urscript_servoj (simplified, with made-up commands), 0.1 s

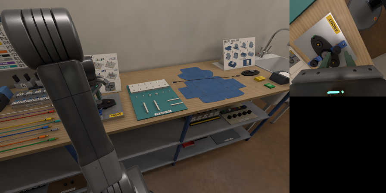R joints -4 28 86 0 66 131, 529 -36 140, 0 0 -100, -79 61 0, 43. Torso joints 454. Camera -91 -38 627, 69 -35 -63, -45 -89 0
servoj([-0.0622, 0.4870, 1.5071, -0.0003, 1.1496, 2.2887])
rq_move(155)
set_torso([0.454])

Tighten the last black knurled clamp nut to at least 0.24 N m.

servoj([-0.0712, 0.3845, 1.5372, -0.0002, 1.2247, 2.2972])
